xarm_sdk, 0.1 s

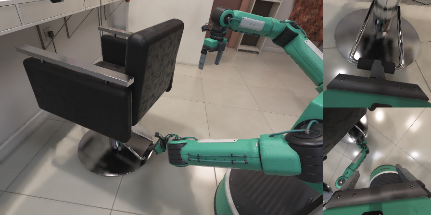R 572 61 722, 0 0 -100, 0 -100 0, 110. L 719 261 102, 64 36 -68, 48 -88 -1, 0. Camera 93 778 1037, 60 -55 -59, -62 -78 10
right.set_servo_cartesian([571.8, 60.7, 722.0, -180.0, -0.1, 0.0])
right.set_gripper_position(850)
left.set_servo_cartesian([719.0, 260.5, 101.6, -179.2, -47.2, 28.0])
left.set_gripper_position(0)

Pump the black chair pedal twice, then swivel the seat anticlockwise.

right.set_servo_cartesian([574.3, 61.0, 721.1, -180.0, 0.1, 0.0])
left.set_servo_cartesian([717.8, 259.2, 71.3, -179.7, -44.8, 27.8])
